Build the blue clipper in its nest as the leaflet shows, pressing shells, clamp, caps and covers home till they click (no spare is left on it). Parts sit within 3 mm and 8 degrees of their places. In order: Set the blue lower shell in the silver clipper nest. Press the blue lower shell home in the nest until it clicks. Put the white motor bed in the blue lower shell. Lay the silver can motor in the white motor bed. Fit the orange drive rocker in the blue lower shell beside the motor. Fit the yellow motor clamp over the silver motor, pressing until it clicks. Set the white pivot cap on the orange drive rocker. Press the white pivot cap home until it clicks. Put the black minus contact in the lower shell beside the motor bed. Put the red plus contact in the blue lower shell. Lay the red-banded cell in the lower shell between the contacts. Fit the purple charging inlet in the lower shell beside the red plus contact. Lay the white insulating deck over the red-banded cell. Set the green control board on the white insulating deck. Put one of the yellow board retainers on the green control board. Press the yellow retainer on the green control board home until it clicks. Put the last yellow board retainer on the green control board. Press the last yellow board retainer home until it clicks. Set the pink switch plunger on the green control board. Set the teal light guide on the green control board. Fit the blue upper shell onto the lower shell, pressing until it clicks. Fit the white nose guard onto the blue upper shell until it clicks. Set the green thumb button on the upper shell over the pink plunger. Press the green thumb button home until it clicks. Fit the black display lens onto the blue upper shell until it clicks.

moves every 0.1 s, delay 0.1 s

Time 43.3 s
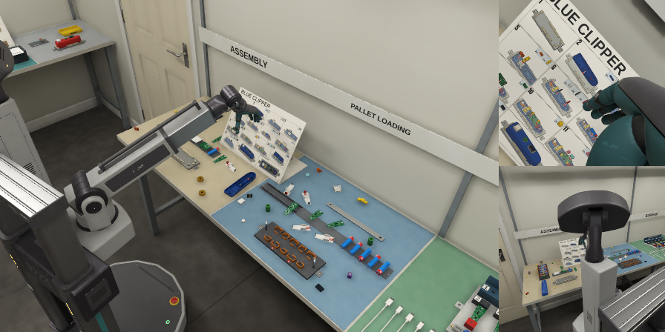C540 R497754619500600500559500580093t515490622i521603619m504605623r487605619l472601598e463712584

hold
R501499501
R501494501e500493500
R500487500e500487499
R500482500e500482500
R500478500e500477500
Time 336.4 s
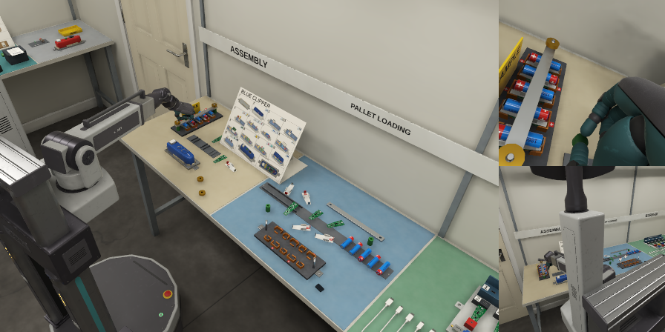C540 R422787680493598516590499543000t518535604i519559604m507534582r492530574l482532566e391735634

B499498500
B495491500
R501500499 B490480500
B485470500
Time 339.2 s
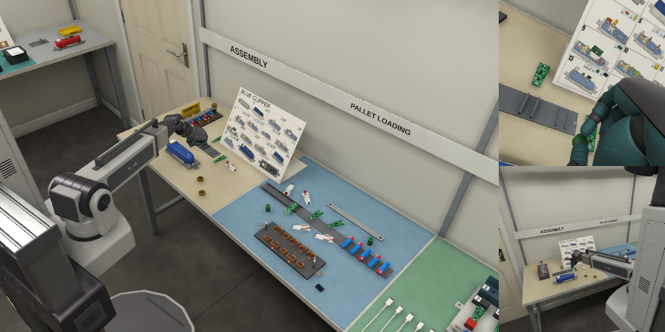C540 R436788629491598515586500552000t518535604i519559604m507534582r492530574l482532566e408736582

R455509520500487501500
R465510516500489501500
R480512510500493501500
R492512504
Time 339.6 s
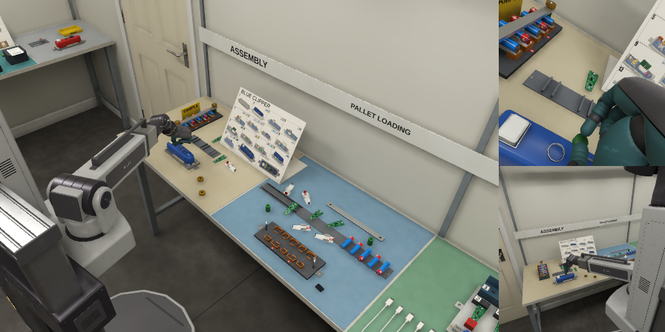C540 R418792636488598514576500565000t518535604i519559604m507534582r492530574l482532566e399739585

R499507501501499501500
R501502500
hold
hold
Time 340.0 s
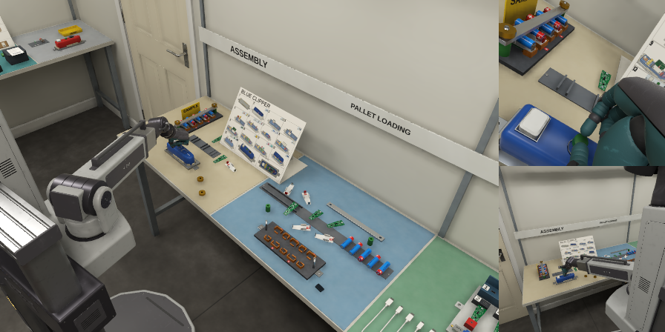C540 R417795637487598514575500566000t518535604i519559604m507534582r492530574l482532566e399741585

R502501499
R502503499502499499500
R502505499502499498500
R502505499501499499500
R502504500
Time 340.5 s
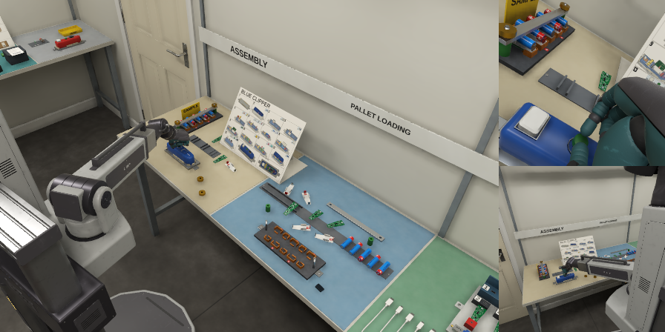C540 R418796637489598516574498567000t518535604i519559604m507534582r492530574l482532566e399743584

R501504500
R501503500
R501502500
hold
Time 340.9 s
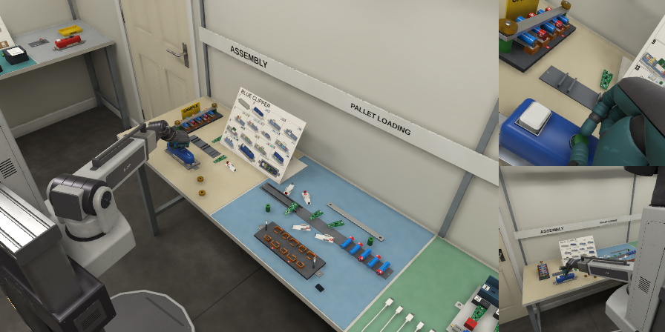C540 R418797637489598516574498567000t518535604i519559604m507534582r492530574l482532566e399744584

hold
Ri500499500
Rt500500501i500499500r500500501l500500501
Rt500499500i500501500r500500501l500500501
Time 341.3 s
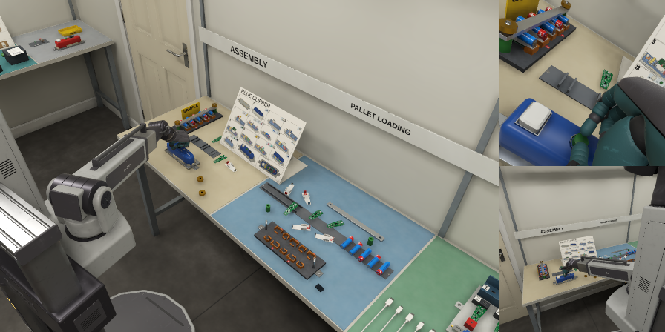C540 R418798637489598516574498567000t518535604i519559604m507534582r492530574l482532566e399744584

Rr500500499l501500500
Rt500498500i500502500r500500499l500500499
Rt500498500
Rt500495500i499506501l500500501
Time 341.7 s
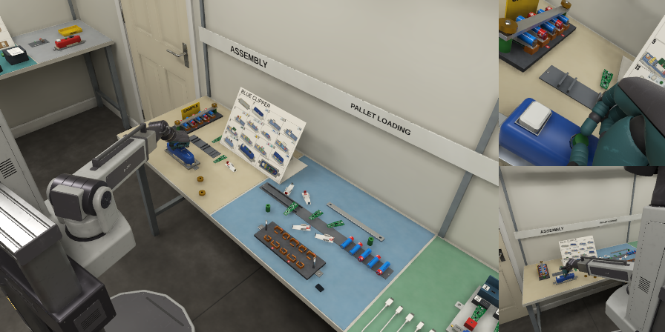C540 R418798637489598516574498567000t518534604i519560604m507534582r492530574l482531566e399744584

Ri499506501m500501503r500500502l500501502
Rr500501503
Rm500501503l500501502
R501499500m500501503r500501502l501500503
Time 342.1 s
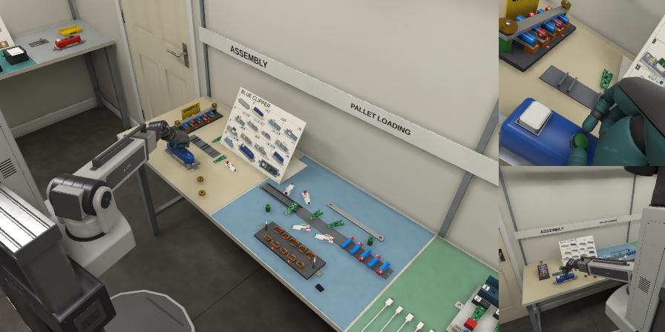C540 R418798637489598516574498567007t518529604i518566605m507535584r492531576l482532568e399744584

R501497500
R501496500498500498500
R502497500494500495500
R501498501490500494500
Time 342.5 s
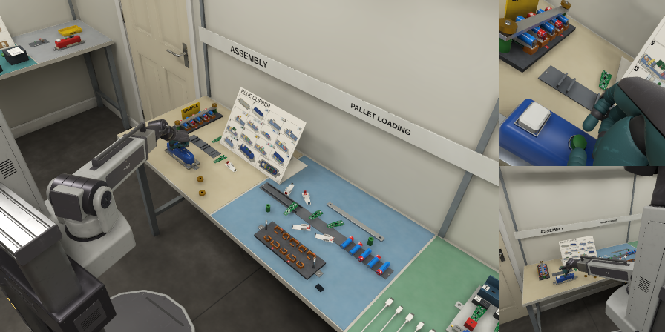C540 R418797636492599512574498568007t518529604i518567605m507536586r492532578l482532570e398743586

R501498501489500493500
R501499500491501494500
hold
hold
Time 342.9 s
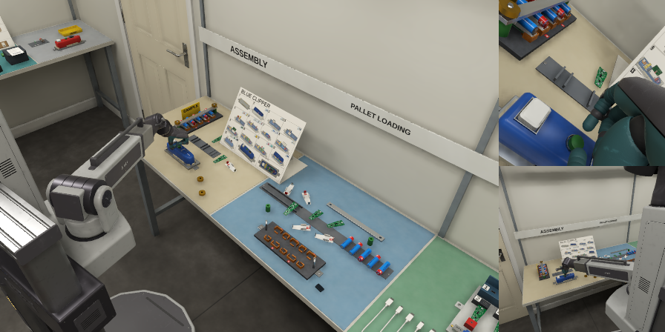C540 R418796636500600500574500567007t518529604i518567605m507536586r492532578l482532570e395741591

hold
Rt500503500i500497499
Rt500505500i501495499
hold
Ri501496499
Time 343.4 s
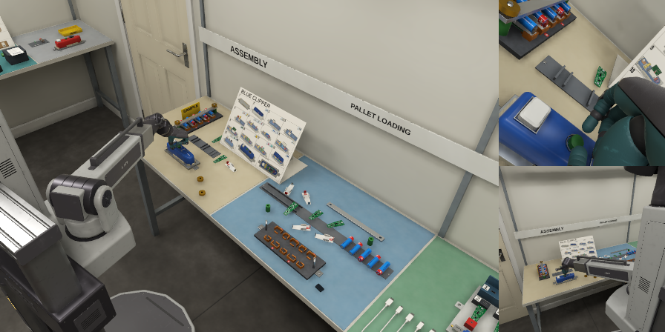C540 R418796636500600500574500567001t518533604i519563604m507536586r492532578l482532570e395741591

Ri500496499
Rt500501500i500496499
Rt500502500i500496500
Rt500503500i501496500
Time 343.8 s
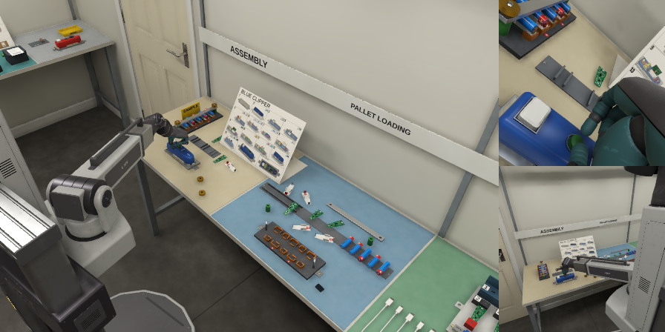C540 R418796636500600500574500567000t518535604i519558603m507536586r492532578l482532570e395741591

Rt500504500i501496499
Rt500504500i501496499
Ri500497499
Rt500503500
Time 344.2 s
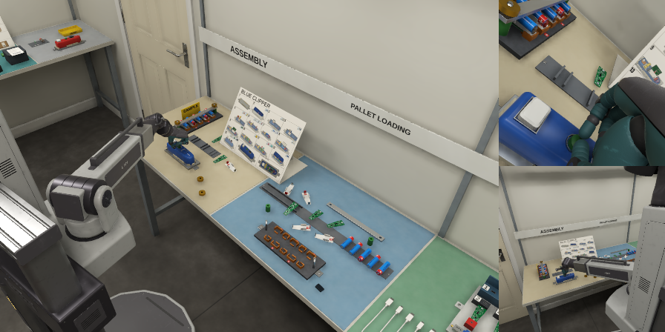C540 R418796636500600500574500567000t518539604i520553603m507536586r492532578l482532570e395741591

R502501500t500503500
R502503500t500503500
R501505500t500503500
R501506500
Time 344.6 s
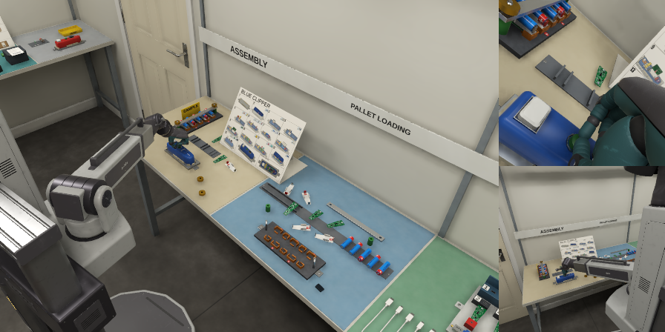C540 R418797636500600500574500567000t517542604i520554603m507536586r492532578l482532570e395742591

R501508500
R501510500
R502512501
R502513501
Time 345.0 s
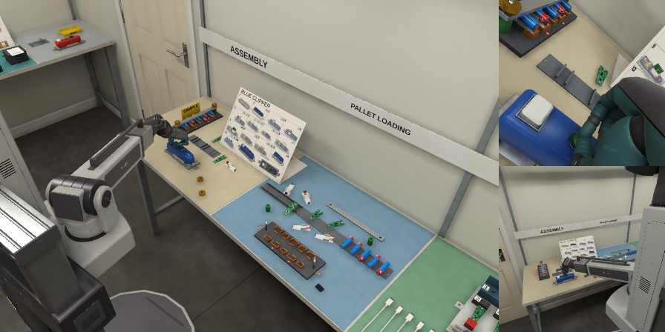C540 R418798636500600501574499567000t517542602i520553601m507536586r492532578l482532570e395743591

R502515501
R501517501t501500501i500498501
R501501501500500500500t502506498i501494498m500499497r500499496l501500498
R501500501499500500500t503511495i502490495m500498496l501499496
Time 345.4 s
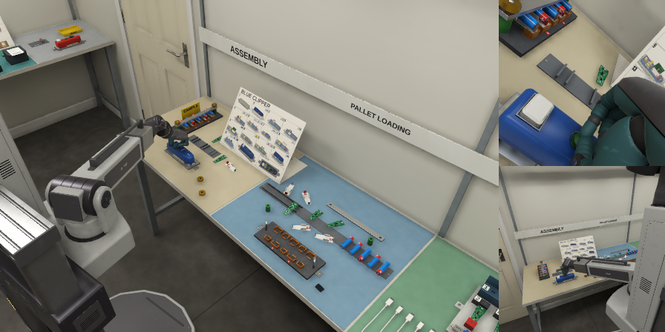C540 R418798636500600501574499567000t517542601i520552600m507536586r492531578l482532569e395743591

Rt503513493i503488492m500498496r500499496
Rt503514493m500498496r500499496l501499496
Rm500498496r500499496l502500496
Rm500499496r500499496
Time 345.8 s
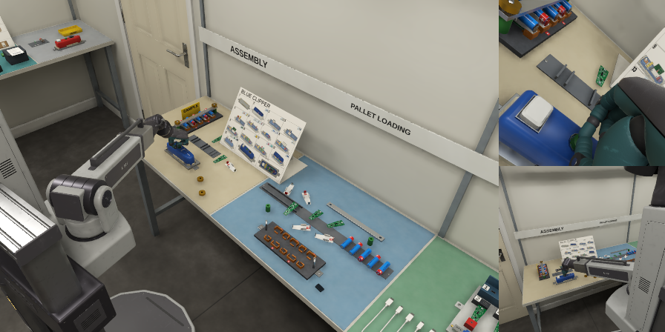C540 R418798636500600501574499567000t517543601i520551601m507533581r492530573l483531564e395743591

Rt503513492m500499497l501500497
R501497499t502509494i502493494l501500499
R502490498t501498501i500504500m500501503r499500503l500500502
R509484494t499487502i498515503m499503506r499502505l499501505
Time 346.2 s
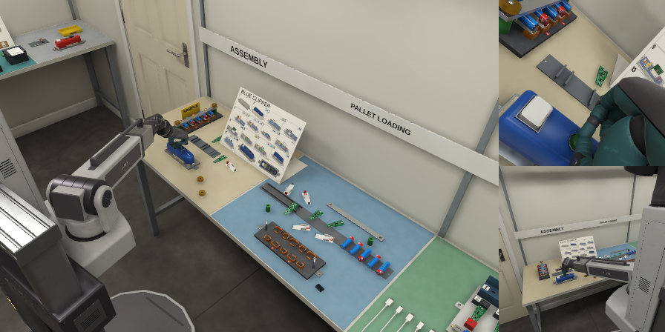C540 R418796636500600500574499567000t517542602i520552601m507532579r492529571l484531562e395741591

R518482487500501501500t500485503i498518504m500502506l499501505
R530485477500502501500t500486502m500501503r500501503
R541488468501503501500i499507502m500501503r500500502l499500502
R548491461501503501500t500498500i499502501m500502503r500500502l499501502
